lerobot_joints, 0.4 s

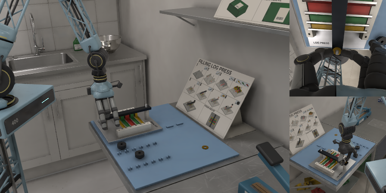R joints -63 27 -24 138 33 21 61, 380 283 894, -1 0 -100, 62 -78 -1, 20, tips 0 -24 158, 30 101 174, 0 19 160, -30 100 174. Torso joints 523. Camera 896 -881 1489, -24 90 -37, 97 24 -4
{"j1.pos": -63.0, "j2.pos": 26.9, "j3.pos": -24.3, "j4.pos": 137.8, "j5.pos": 32.9, "j6.pos": 20.7, "j7.pos": 61.3, "grip.pos": 13, "thumb_x.pos": 0.0, "thumb_y.pos": -24.3, "thumb_z.pos": 158.4, "index_x.pos": 30.3, "index_y.pos": 100.5, "index_z.pos": 173.6, "middle_x.pos": 0.0, "middle_y.pos": 18.8, "middle_z.pos": 160.3, "ring_x.pos": -30.3, "ring_y.pos": 100.3, "ring_z.pos": 173.7, "t1.pos": 523.0}

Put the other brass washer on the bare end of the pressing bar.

{"j1.pos": -63.0, "j2.pos": 26.9, "j3.pos": -24.3, "j4.pos": 137.7, "j5.pos": 32.9, "j6.pos": 20.7, "j7.pos": 61.3, "grip.pos": 23, "thumb_x.pos": 0.0, "thumb_y.pos": -32.1, "thumb_z.pos": 158.4, "index_x.pos": 30.3, "index_y.pos": 116.5, "index_z.pos": 163.6, "middle_x.pos": 0.0, "middle_y.pos": 27.7, "middle_z.pos": 160.3, "ring_x.pos": -30.3, "ring_y.pos": 116.3, "ring_z.pos": 163.7, "t1.pos": 523.0}
